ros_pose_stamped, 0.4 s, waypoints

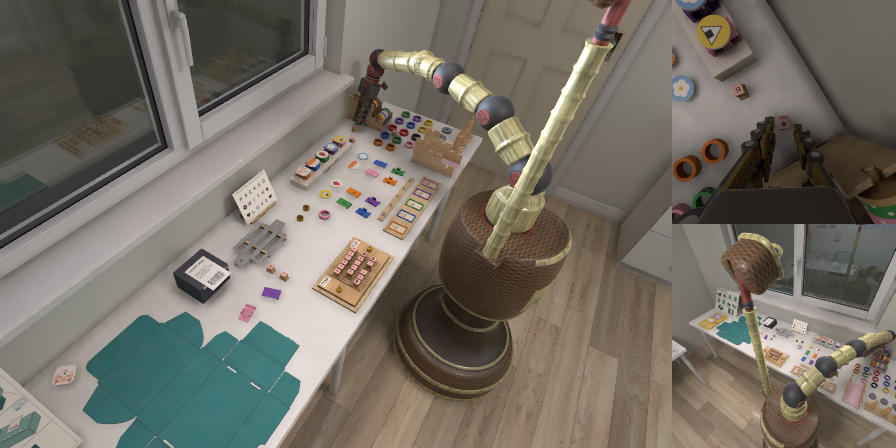R 864 -60 64, 4 25 -97, 98 -18 -1, 27. Base. Camera -306 1141 1085, 50 -48 -72, -64 -77 7
pose: {position: {x: 0.8639, y: -0.0603, z: 0.0637}, orientation: {x: -0.762, y: -0.634, z: -0.096, w: 0.087}}
gripper: {position: 0.0275}
base: {forward: 0.0000, left: 0.0000, turn_left: 0.000}

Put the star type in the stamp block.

pose: {position: {x: 0.8632, y: -0.0554, z: 0.0630}, orientation: {x: -0.860, y: -0.499, z: -0.077, w: 0.068}}
base: {forward: 0.0000, left: -0.0001, turn_left: 0.000}
